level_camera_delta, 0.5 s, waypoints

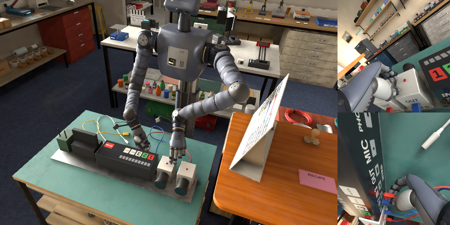R -88 927 871, 59 14 -80, -4 99 14, 6, tips 14 38 124, 25 58 125, 8 59 125, -10 43 56, -22 42 51. L 54 859 752, -3 94 -35, 5 35 94, 15, tips 15 -32 124, 24 -62 125, 6 -63 125, -10 -40 66, -21 -39 60. Base. Camera 979, 2 60 80, 100 -4 0

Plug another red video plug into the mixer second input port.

R498501493500500500494t504532484i496486494m497484493r500500500l500500500 L501510502501501499521t502521502i500500500m500499500r500501500l500500500 B500500500
